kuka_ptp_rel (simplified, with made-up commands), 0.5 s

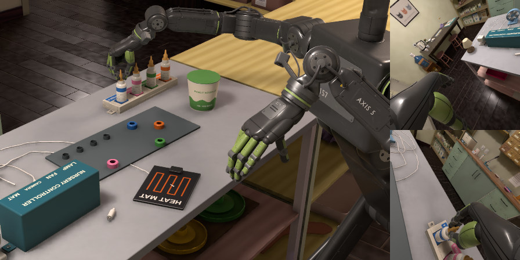R joints -7 77 15 80 66 -58 18, 438 -654 972, 4 1 -100, 88 -48 3, 6, tips 15 36 124, 23 55 125, 7 58 125, -10 43 56, -22 42 51. L joints 92 58 -57 110 74 -98 46, 482 267 1185, 0 0 -100, -100 0 0, 96, tips 15 12 123, 21 -106 124, 4 -106 125, -13 -107 122, -28 -104 102. Torso joints 449. Base. Camera 1067 1164 1840, -39 -78 -48, -90 43 4

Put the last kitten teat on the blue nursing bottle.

R: PTP_REL {A1 -0.56, A2 -0.07, A3 0.97, A4 0.20, A5 -0.05, A6 -0.40, A7 -0.13}
R: GRIP(12.8)
R: SET_thumb({thumb_x -1.0, thumb_y -14.0, thumb_z 3.0})
R: SET_index({index_x 0.9, index_y 7.3, index_z 0.7})
R: SET_middle({middle_x 0.7, middle_y 13.2, middle_z 4.1})
